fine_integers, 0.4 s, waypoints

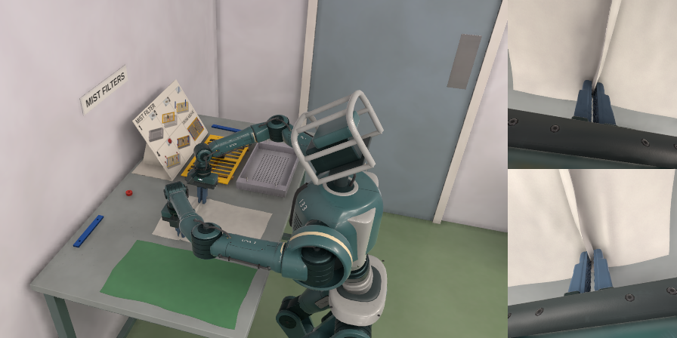R 558 -233 15, 1 11 -99, 100 -2 1, 7. L 558 -31 14, 0 -11 -99, -100 3 -1, 5. Base. Camera -14 1104 1171, 22 -79 -57, -96 -28 2
55773,-23324,1456,-21928,-21448,-1364,676,55822,-3136,1442,21393,-21958,1242,473,0,0,0

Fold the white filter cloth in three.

55446,-23422,857,-21884,-21404,-1211,726,55660,-3047,841,21346,-21885,1199,0,6,15,0
